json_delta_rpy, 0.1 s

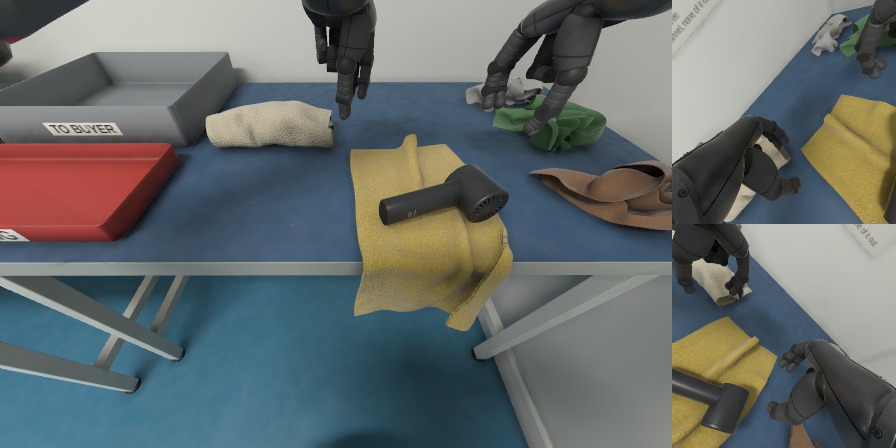R 637 -222 902, 0 1 -100, 98 19 0, 54, tips 15 12 124, 24 81 125, 6 81 125, -10 40 66, -22 39 60. L 683 -22 899, 0 0 -100, -96 27 1, 53, tips 15 -13 124, 24 -81 126, 6 -81 125, -10 -40 66, -21 -39 59. Base. Head 0 20. Camera 334 -1 1031, 66 0 -75, 0 -100 0

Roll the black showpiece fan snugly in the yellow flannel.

{"right": {"position": {"x": 8.4, "y": -1.6, "z": -1.3}, "rotation": {"roll": 0.1, "pitch": 0.2, "yaw": -0.7}}, "left": {"position": {"x": 1.5, "y": -3.8, "z": -0.5}, "rotation": {"roll": -0.2, "pitch": 0.1, "yaw": 0.3}}}
